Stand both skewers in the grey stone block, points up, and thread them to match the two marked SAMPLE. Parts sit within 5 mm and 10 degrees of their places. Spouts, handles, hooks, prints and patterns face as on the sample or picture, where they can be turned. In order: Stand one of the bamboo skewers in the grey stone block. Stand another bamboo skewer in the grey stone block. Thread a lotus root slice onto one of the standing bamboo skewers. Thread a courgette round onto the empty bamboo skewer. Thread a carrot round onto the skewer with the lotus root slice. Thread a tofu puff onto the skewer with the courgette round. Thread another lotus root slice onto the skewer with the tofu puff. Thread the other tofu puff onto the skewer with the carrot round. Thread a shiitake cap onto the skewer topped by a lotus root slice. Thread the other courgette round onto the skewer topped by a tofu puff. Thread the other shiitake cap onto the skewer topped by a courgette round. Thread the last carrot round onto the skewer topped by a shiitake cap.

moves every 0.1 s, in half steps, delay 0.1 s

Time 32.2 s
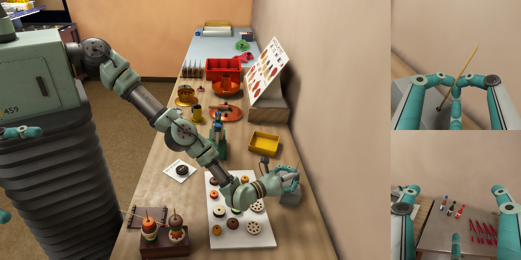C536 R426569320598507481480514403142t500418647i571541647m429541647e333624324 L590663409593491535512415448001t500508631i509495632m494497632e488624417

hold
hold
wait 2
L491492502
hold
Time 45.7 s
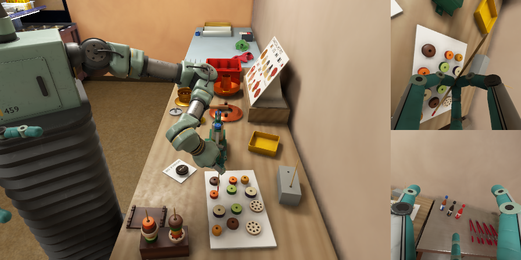C536 R426569321598507481480514403142t500418647i571541647m429541647e333624324 L525659417557577527551440562002t500509632i510494632m494498631e507596467

L588484519528542483500
L588482519530540481500
L588482519530540479500i493504495m505502496
L586482517531538477500t500496498m506502496
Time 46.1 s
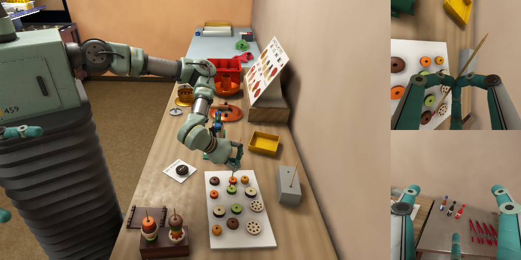C536 R426569321598507481480514403142t500418647i571541647m429541647e333624324 L540657420570568524557428539002t500509632i510494632m494498631e506594472

L584480516531536477500t500495497i492505494m507503495
L583476514531536475500i491505494
L581476514531534475500t500496497i492504494
L581476512532532474500i493504495m506502496
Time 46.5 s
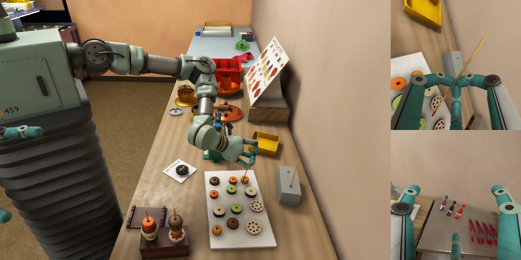C536 R426569321598507481480514403142t500418647i571541647m429541647e333624324 L555654422582555519553416515002t500508631i510495632m494498631e506592474

L581474512534530472500t500497498i493504496m505502497
L579474511534530472500i494503496
L577472511534528470500
L575474511534526470500i493504495m506502496
